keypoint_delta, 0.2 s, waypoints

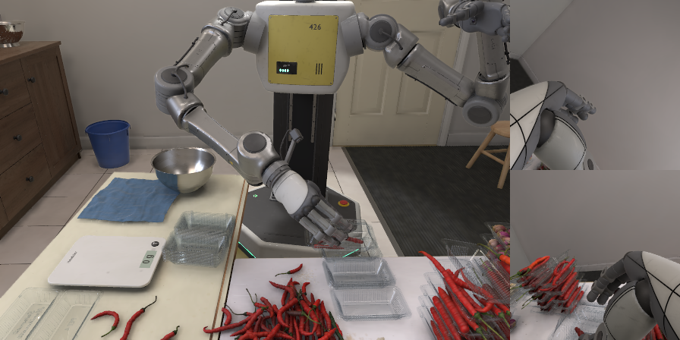R 166 434 646, 78 62 -9, -1 -14 -99, 45, tips 13 18 134, 25 75 135, 7 82 136, -11 86 131. L 453 82 854, -68 10 -72, -73 -4 69, 104, tips 9 10 133, 25 -112 135, 6 -113 135, -11 -113 131. Camera 582, 0 44 90, 100 1 0

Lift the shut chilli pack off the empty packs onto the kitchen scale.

R405489527502496446481500476t500507499i500501500m500494499r499500501 L500499500499501500499501500
